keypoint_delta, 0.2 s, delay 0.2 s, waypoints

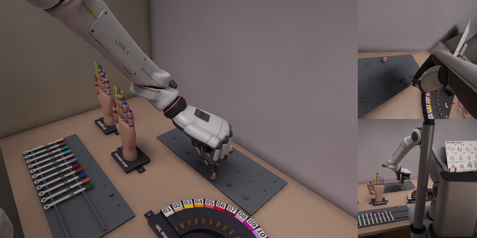R 107 465 503, 15 99 -4, 95 -16 -25, 0, tips 22 57 176, 24 74 178, 9 64 89, -14 61 79, -31 59 72. Base. Camera 548, 1 54 84, 100 -2 0

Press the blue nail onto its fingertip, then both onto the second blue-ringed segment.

R499502500501501500501501501t503514495i503487495m500500500r500500500l501500501 B500500500
